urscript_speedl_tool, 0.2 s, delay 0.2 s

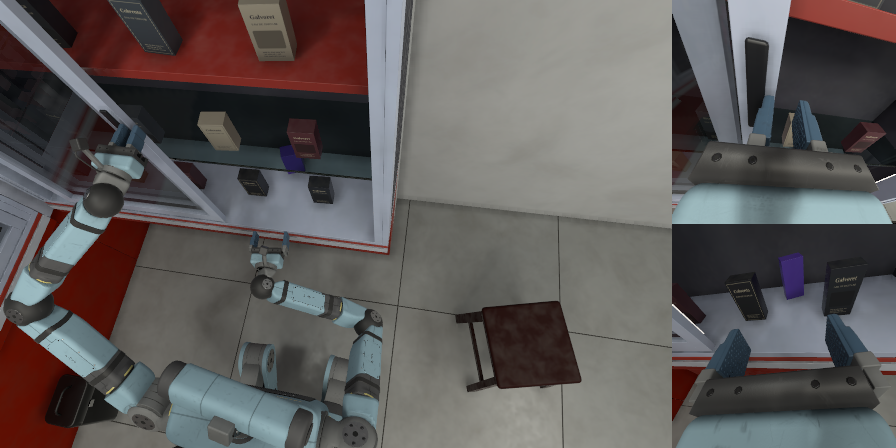R -341 1207 425, 6 13 99, 100 -3 -5, 94. L -555 733 526, 18 0 98, 98 0 -18, 26. Camera 2116, -10 93 36, 99 10 0

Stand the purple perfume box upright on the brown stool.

speedl(in_tool([0.008, -0.015, 0.240, -0.08, 0.13, 0.03]), a=5) # right
rq_move(0) # right
speedl(in_tool([0.003, 0.014, -0.124, 0.00, 0.00, 0.00]), a=5) # left
rq_move(129) # left
